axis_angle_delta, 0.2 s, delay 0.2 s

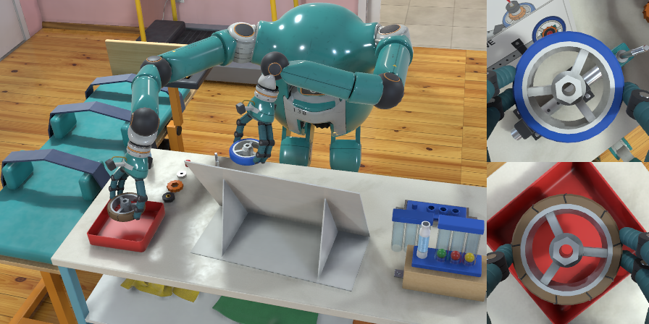R 698 -430 86, 31 -27 -91, -64 -77 1, 92, tips 0 -56 146, 12 53 147, -12 53 147. L 531 -128 166, 29 -29 -91, -71 -71 1, 92, tips 0 56 146, 12 -53 147, -12 -53 146. Base. Camera 1863 209 1128, -78 -21 -59, -20 98 -8

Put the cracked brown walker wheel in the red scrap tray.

right position: 0.6 -0.5 -0.6; rotation: -0.31 -0.57 -0.76 1.5; gripper: 7.7; thumb: 0.0 2.0 0.0; index: 0.0 -1.5 0.0; middle: 0.0 -1.6 0.0
left position: 0.1 -0.8 0.1; rotation: -0.44 -0.42 -0.80 1.1; gripper: 7.7; thumb: 0.0 -1.8 0.0; index: 0.0 1.6 0.0; middle: 0.0 1.4 0.0
